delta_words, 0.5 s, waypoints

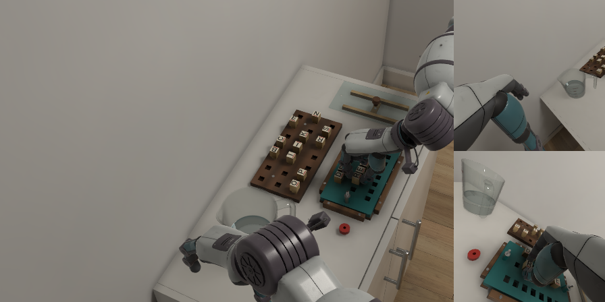R 198 1194 939, -8 100 3, -86 -9 51, 4, tips 21 41 153, 24 75 155, 9 56 78. L -77 935 527, -1 100 -1, 76 0 -65, 119, tips 22 14 152, 30 -130 154, 6 -130 154. Camera 1242, -7 75 65, 100 9 0

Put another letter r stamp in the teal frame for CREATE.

R down 3 tipaway 0 close 4t501502500i500497499m500500500 L right 0
